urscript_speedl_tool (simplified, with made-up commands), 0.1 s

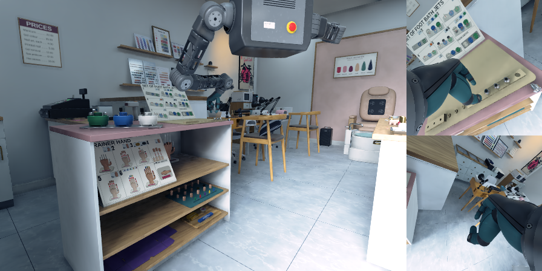R 477 -344 1614, 0 100 1, -24 -1 97, 11, tips 17 29 107, 17 65 108, 7 44 74, -10 40 66. L 72 44 1437, -1 100 -1, 75 -1 -66, 17, tips 15 -25 125, 15 -69 125, 6 -43 74, -10 -40 66. Base. Camera 916, 0 15 99, 100 0 0

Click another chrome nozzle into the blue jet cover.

right: speedl(in_tool([0.000, 0.000, 0.000, 0.00, 0.00, 0.00]), a=5)
right: rq_move(226)
right: set_thumb([0.000, 0.000, 0.000])
right: set_index([0.000, 0.000, 0.000])
right: set_middle([0.000, 0.000, 0.000])
right: set_ring([0.000, 0.000, 0.000])
left: speedl(in_tool([0.025, 0.004, 0.069, 0.00, 0.00, 0.00]), a=5)
left: rq_move(210)
left: set_thumb([0.000, 0.000, 0.000])
left: set_index([0.000, 0.000, 0.000])
left: set_middle([0.000, 0.000, 0.000])
left: set_ring([0.000, 0.000, 0.000])
set_base([0.000, 0.000, 0.00])
